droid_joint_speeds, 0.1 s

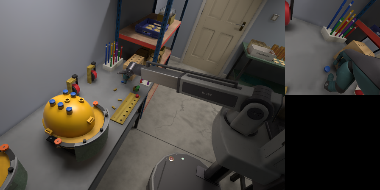R joints 16 75 232 -33 -47 55, 795 -273 26, 3 -3 -100, 59 -81 5, 15, tips 17 24 104, 17 72 106, 6 36 87, -8 32 78, -18 32 70. Torso joints 689. Base. Camera 395 671 782, 18 -74 -65, -91 -38 18

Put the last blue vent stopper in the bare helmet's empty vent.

[-0.02, -0.03, 0.041, -0.03, 0.01, 0.05, 0.84, 0.000, 0.000, 0.000, 0.000, 0.000, 0.000, 0.000, 0.000, 0.000, 0.000, 0.000, 0.000, 0.000, 0.000, 0.000, 0.000, 0.000, 0.000, 0.00]
